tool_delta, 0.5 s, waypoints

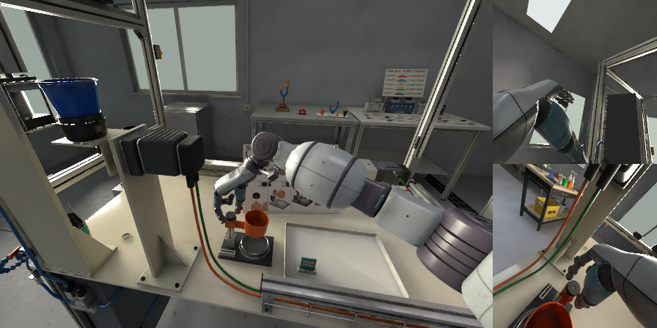R -52 446 521, -2 100 -1, -100 -2 -4, 11, tips 1 35 154, 42 78 155, 9 55 87. L -583 -168 168, -10 25 96, 67 73 -12, 119, tips 21 14 152, 30 -130 154, 6 -130 154. Base. Head 10 27. Camera 600, 0 45 89, 100 0 0

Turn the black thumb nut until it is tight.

R500500500500500500489t510512499i494487497m500500499 L500500500t500500500i500500500m500500500 B500500500
